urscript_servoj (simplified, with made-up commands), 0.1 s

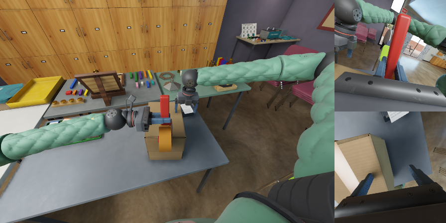R joints 101 62 -113 124 87 -75 -104, 631 -298 244, 1 3 -100, -27 -96 -3, 100. L joints 68 40 -85 130 -30 18 112, 477 -137 385, -27 -96 0, -95 27 18, 22. Torso joints 746. Base. Camera 140 -27 751, 70 -22 -68, -31 -95 0
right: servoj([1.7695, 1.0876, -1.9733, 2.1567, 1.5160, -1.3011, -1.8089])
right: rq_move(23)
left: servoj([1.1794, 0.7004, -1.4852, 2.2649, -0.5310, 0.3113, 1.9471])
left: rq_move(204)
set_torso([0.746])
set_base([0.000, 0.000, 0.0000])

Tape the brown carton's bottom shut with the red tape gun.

right: servoj([1.7662, 1.0751, -1.9830, 2.1525, 1.5053, -1.3157, -1.7994])
right: rq_move(24)
left: servoj([1.1832, 0.6976, -1.4753, 2.2603, -0.5274, 0.3104, 1.9445])
left: rq_move(255)
